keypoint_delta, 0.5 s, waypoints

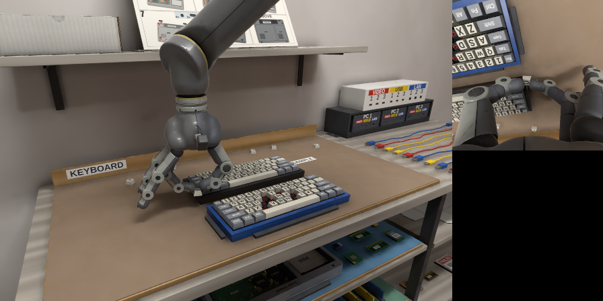R -70 294 556, 0 100 0, -97 0 -23, 7, tips 0 -18 158, 30 111 168, 0 13 160, -30 112 166. Base. Camera 352, -1 35 94, 100 2 0

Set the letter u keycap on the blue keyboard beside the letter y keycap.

R571489507485500509516501489t500502499i500500500m500496498r500498501 B500500500
